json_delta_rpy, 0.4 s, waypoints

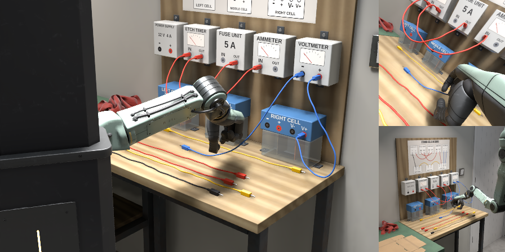R 306 -491 63, 20 -4 -98, 68 -71 17, 10, tips 22 36 129, 24 77 131, 8 52 89, -13 48 80. Base. Camera -955 -41 592, 91 -26 -33, -27 -96 0

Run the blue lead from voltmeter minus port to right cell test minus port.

{"arm": {"position": {"x": 89.4, "y": 32.8, "z": -21.6}, "rotation": {"roll": 14.7, "pitch": -4.9, "yaw": -22.4}, "thumb": {"thumb_x": 0.1, "thumb_y": 0.1, "thumb_z": 0.0}, "index": {"index_x": -0.3, "index_y": 0.3, "index_z": -0.1}, "middle": {"middle_x": 0.0, "middle_y": 0.4, "middle_z": -0.5}, "ring": {"ring_x": 0.0, "ring_y": -0.1, "ring_z": -0.6}}, "base": {"forward": 0.2, "left": 0.0, "turn_left": 0.0}}
